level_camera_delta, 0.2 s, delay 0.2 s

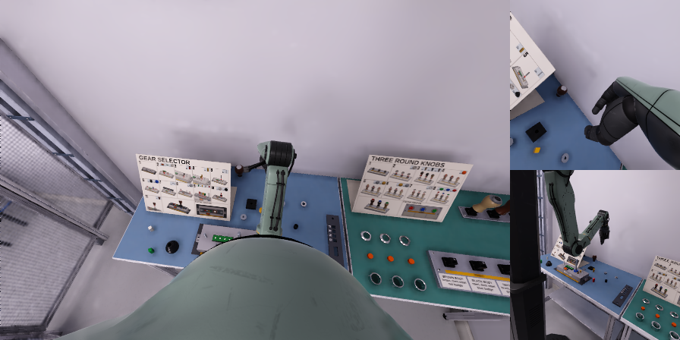R 47 677 497, 9 100 3, -17 -1 98, 16, tips 19 31 148, 20 80 150, 8 52 89, -14 48 79. Base. Camera 1813, 0 82 58, 100 0 0

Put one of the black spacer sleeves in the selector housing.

R483472534507453487502t500499500i500502500m500500501r500500501
